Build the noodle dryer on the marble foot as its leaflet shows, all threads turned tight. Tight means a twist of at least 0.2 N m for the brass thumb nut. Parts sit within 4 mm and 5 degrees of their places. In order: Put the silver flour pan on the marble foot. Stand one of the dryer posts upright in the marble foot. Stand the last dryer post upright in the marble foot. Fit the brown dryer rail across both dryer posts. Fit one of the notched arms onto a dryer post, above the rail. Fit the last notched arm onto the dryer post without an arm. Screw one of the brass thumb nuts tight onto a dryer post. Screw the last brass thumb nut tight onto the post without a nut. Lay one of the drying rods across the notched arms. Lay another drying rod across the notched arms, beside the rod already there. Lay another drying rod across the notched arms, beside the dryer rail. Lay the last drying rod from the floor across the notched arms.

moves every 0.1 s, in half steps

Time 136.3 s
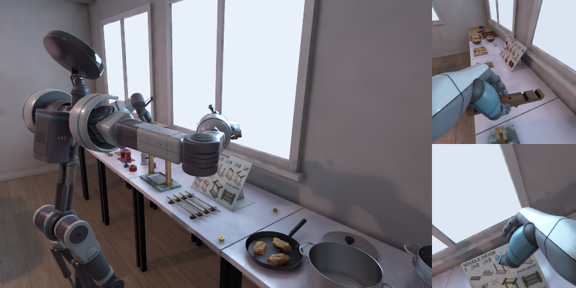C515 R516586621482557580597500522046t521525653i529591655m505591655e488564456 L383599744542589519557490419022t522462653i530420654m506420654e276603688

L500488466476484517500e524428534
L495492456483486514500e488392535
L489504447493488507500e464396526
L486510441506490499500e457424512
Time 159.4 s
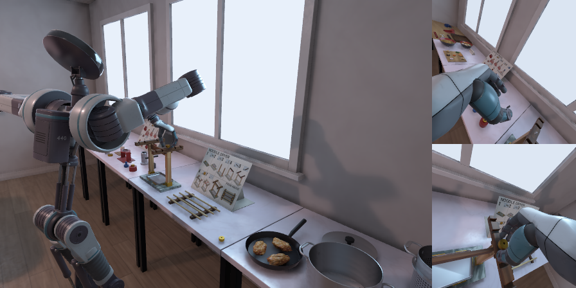C515 R423618681500600499599500517034t521530653i533585654m509586654e469517606 L333586735580557519523500403047t521476653i530409655m506409654e197548641

R502500498502384500500
R502500498502382502500
R504498498502382502500e578500395
R504498498502386502500
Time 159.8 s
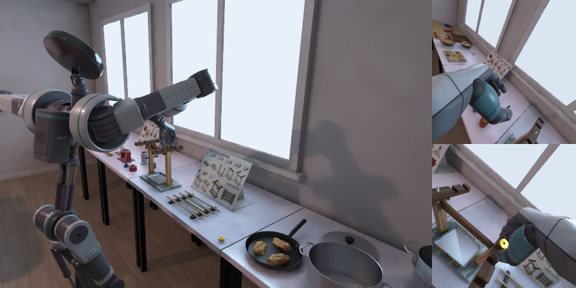C515 R424619681502600498555500584034t521530653i533585654m509586654e483516588 L333586735580557519523500403047t521476653i530409655m506409654e197548641

R502498500502394502500e557506410
R502498500502402504500
R502496502502418504500e527494445
R500500502502436504500
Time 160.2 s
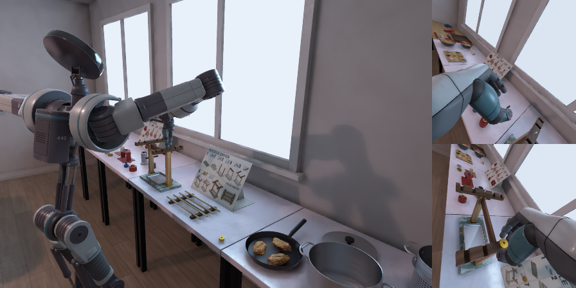C515 R424619681502600499494501600034t521530653i533585654m509586654e492516574 L333586735580557519523500403047t521476653i530409655m506409654e197548641

R500498502502464502500
hold
hold
hold
Rt500502500m500498500
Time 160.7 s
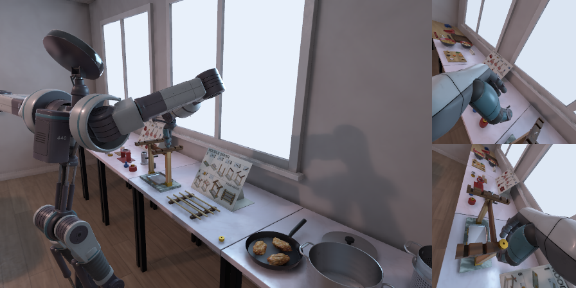C515 R424618681501600500484500599034t521530653i533585654m509586654e492515572 L333586735580557519523500403047t521476653i530409655m506409654e197548641

Rt500505500i500497501m500495500
Rt500505500
Rt500505500i500496500m500495500
Rt500504500i500494500m500495500
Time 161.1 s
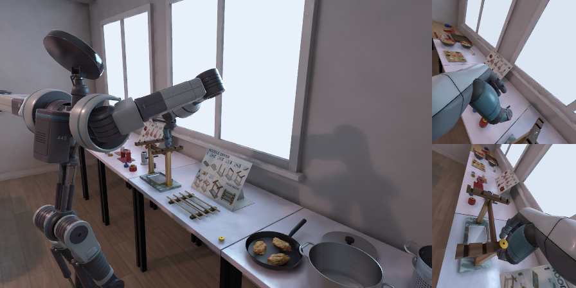C515 R424618681501600500484500599026t521535653i533582655m509581654e492515572 L333586735580557519523500403047t521476653i530409655m506409654e197548641

Rt500504500i500494500m500495500
Rt500504500i500495500m500495500
Rt500501499i500499499m500499499
Rt501508497i500496498m499497498
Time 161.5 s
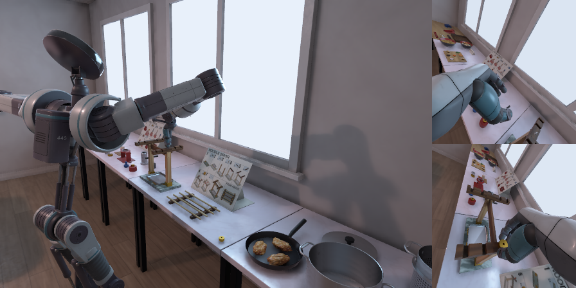C515 R424618681501600500484500599020t521537654i534578655m509577655e492515572 L333586735580557519523500403047t521476653i530409655m506409654e197548641

Rt501515496i499494498m499494497
R500500500500504500500t501518495i499492498m499492497
R498500500500524500500
R498500498500550500500i499491497m500492497e492508521
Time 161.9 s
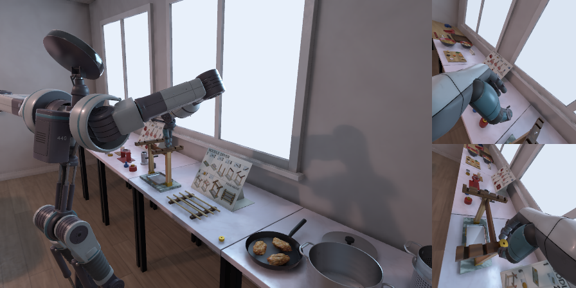C515 R424618681501600500495500600017t521540653i534577655m509576654e492516572 L333586735580557519523500403047t521476653i530409655m506409654e197548641

R498502498500572500500
R496502500500586500500t503516495e472500555
R496502500500598500500
R496502500500608498500e437490595
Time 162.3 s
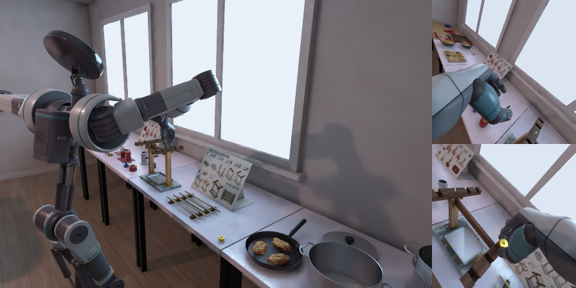C515 R424618681499600500546500589016t521540653i534577654m509576654e488517582 L333586735580557519523500403047t521476653i530409655m506409654e197548641

R496502502498616498500
R494502503498618498500
R494502503498618498500e423514596
R496502500498616498500
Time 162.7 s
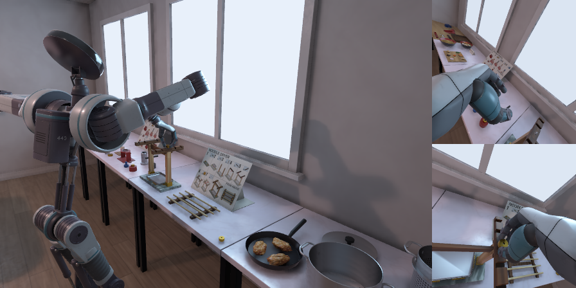C515 R423618681499600501598500517016t521540653i534577654m509576654e474518601 L333586735580557519523500403047t521476653i530409655m506409654e197548641

R496502500498616498500
R498502502496616498500e448538562
R498502504496618500500
R498502504496618500500
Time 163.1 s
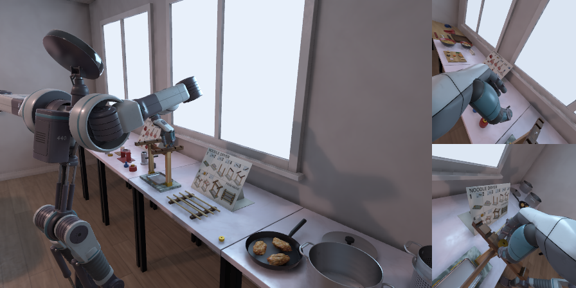C515 R423618682500600501580500440016t521540653i535577654m509576654e465525613 L333586735580557519523500403047t521476653i530409655m506409654e197548641

R500502502498616500500
R502502502498616500500e499538512
R502502502498618502500
R502500502498618502500
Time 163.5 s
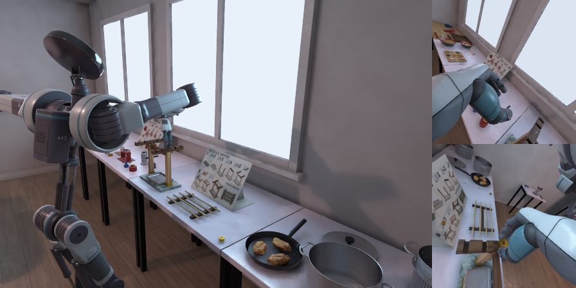C515 R423619682501600501521500402016t521540653i535577654m509576654e464533616 L333586735580557519523500403047t521476653i530409655m506409654e197548641

R504500502500616502500e539524470
R504500500500616502500
R504500500500618504500
R502502498500618504500t504516495i497490497e573502428
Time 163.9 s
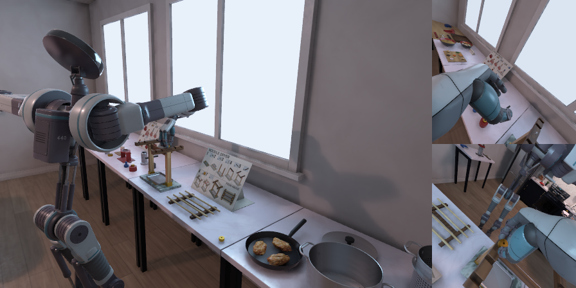C515 R424619682502600500435501424016t521540653i534577654m509576654e473537608 L333586735580557519523500403047t521476653i530409655m506409654e197548641

R504500498500618504500
R504500498502618504500
R504498500502618504500
R502500498502618504500e556454400
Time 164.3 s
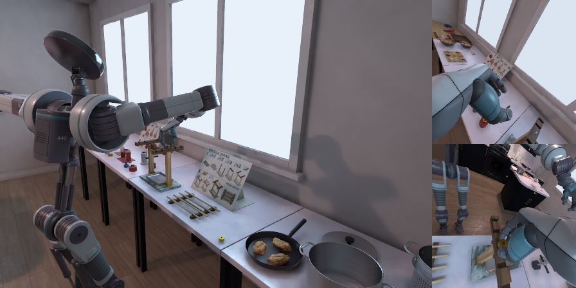C515 R424619682502600499400502496017t522539653i533577654m509576654e487534591 L333586735580557519523500403047t521476653i530409655m506409654e196548641

R500500498502614504500
R498498496502606502500
R498500498502596502500
R498500498504580502500
